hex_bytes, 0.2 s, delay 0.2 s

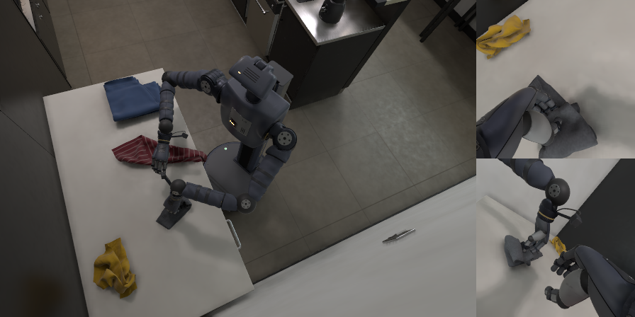R -228 1377 550, -4 86 -50, -8 -51 -86, 30, tips 15 24 124, 21 69 125, 4 69 125, -13 70 122, -28 72 109. L -160 1444 401, 26 93 26, 65 -37 66, 5, tips 17 -44 118, 21 -63 123, 4 -65 123, -12 -68 121, -28 -70 109. Base. Camera 2252, 10 90 42, 99 -11 0

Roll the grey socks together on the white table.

800800800800800800B0380080080080080080080080080080080080080080080080280E81179A80C7EACC87F68A38318027A58197FF7CF8188007DB8008017D0800800800800
